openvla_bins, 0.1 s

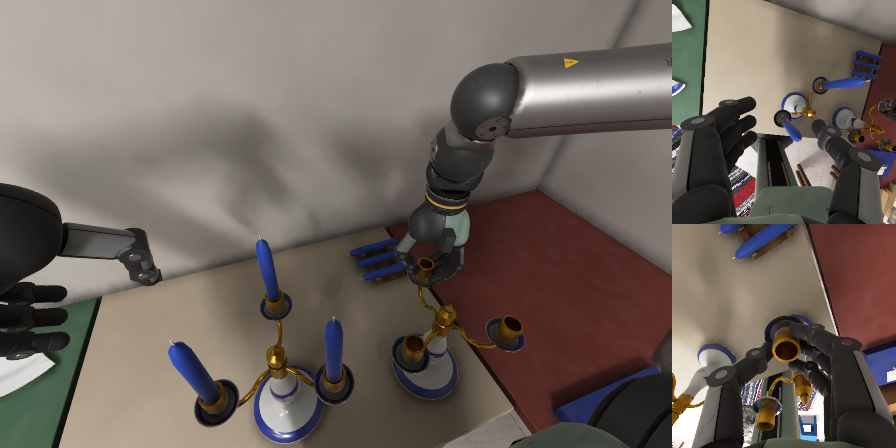R 162 80 533, -1 76 66, 100 3 -2, 24, tips 0 -18 144, 23 15 145, 0 23 147, -23 11 144. L -214 63 261, 1 48 88, 89 -40 21, 64, tips 0 42 145, 23 -40 147, 0 -40 147, -23 -40 147. Base. Camera 620, 0 -75 -66

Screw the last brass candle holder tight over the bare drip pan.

127 128 128 128 161 156 18 128 128 128 128 128 128 128 128 128 128 128 128 128 128 128 128 128 128 130 128 128 128 128 128 128 128 128 128 128 128 128 128 128 128
